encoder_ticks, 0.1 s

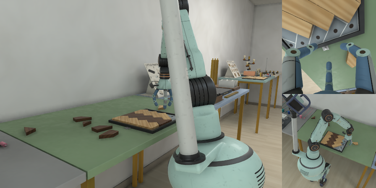R joints 46 13 115 12 45 -4, 281 -302 853, 0 0 -100, 65 -76 0, 69, tips 0 -43 147, 37 21 147, -37 21 147. Torso joints 147. Base. Camera -373 793 1130, 59 -79 -17, -80 -60 2
2573,2200,3354,2183,2555,1997,69,0,-43,147,37,21,147,-37,21,147,147,0,0,2048

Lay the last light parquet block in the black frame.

2576,2252,3267,2170,2587,1724,70,0,-43,147,37,21,147,-38,21,147,147,0,0,2048
